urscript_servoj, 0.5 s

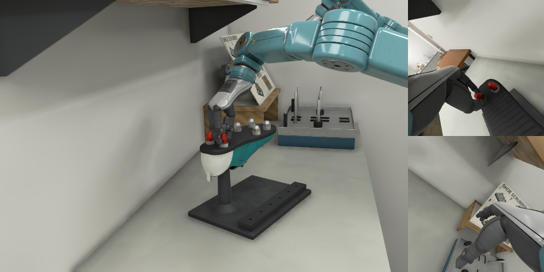R joints 118 42 -72 99 78 -98 55, 533 -196 353, 0 0 -100, 100 0 0, 96, tips 15 -12 123, 21 106 124, 4 106 125. L joints 126 36 -118 81 80 -100 116, 582 345 212, 0 0 -100, -20 -98 0, 6, tips 15 -31 124, 15 -62 126, 7 -43 74. Torso joints 275. Base. Camera 197 1125 470, 47 -84 -28, -88 -48 -5
servoj([2.0579, 0.7248, -1.2527, 1.7323, 1.3573, -1.7124, 0.9554]) # right
rq_move(0) # right
set_thumb([0.015, -0.012, 0.123]) # right
set_index([0.021, 0.106, 0.124]) # right
set_middle([0.004, 0.106, 0.125]) # right
servoj([2.2001, 0.6299, -2.0618, 1.4185, 1.4000, -1.7431, 2.0247]) # left
rq_move(238) # left
set_thumb([0.015, -0.031, 0.124]) # left
set_index([0.015, -0.062, 0.126]) # left
set_middle([0.007, -0.043, 0.074]) # left
set_torso([0.275])
set_base([0.000, 0.000, 0.0000])

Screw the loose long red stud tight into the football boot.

servoj([2.0564, 0.7254, -1.2529, 1.7319, 1.3571, -1.7109, 0.9549]) # right
servoj([2.2481, 0.9602, -2.0120, 1.7193, 1.2661, -1.2678, 1.2085]) # left
rq_move(255) # left
set_thumb([0.016, -0.040, 0.121]) # left
set_index([0.016, -0.053, 0.123]) # left
set_middle([0.007, -0.044, 0.069]) # left
